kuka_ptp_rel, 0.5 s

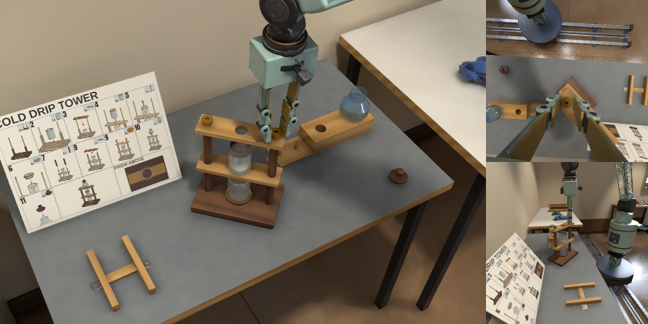R joints 1 27 103 0 51 -148, 754 -7 296, 0 0 -100, 54 84 0, 35. Torso joints 27. Base. Camera 300 893 1275, 35 -58 -74, -84 -54 3

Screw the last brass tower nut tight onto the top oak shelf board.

PTP_REL {A1 -0.01, A2 0.01, A3 -0.01, A4 -0.08, A5 0.07, A6 23.63}
GRIP(19.1)
